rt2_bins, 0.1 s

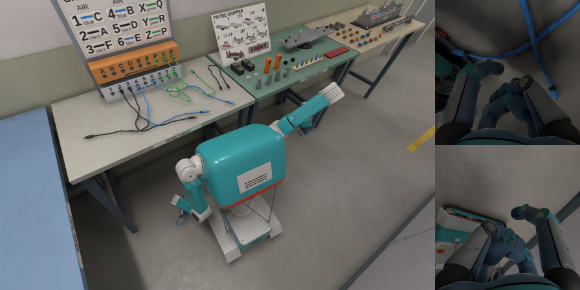R 163 -587 509, -28 0 -96, -94 18 28, 0, tips 0 18 95, 15 0 123, 0 -16 67, -15 0 123. L 226 289 52, 4 -36 -93, -13 92 -36, 0, tips 0 -18 95, 15 0 123, 0 16 67, -15 0 123. Base. Camera -424 404 1597, 55 -29 -78, -45 -89 1

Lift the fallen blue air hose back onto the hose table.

0 128 128 128 128 128 128 255 128 128 128 128 128 128 128 128 128 128 128 128 127 126 127 125 127 119 255 128 128 128 128 128 128 128 128 128 128 128 128 128 128 128
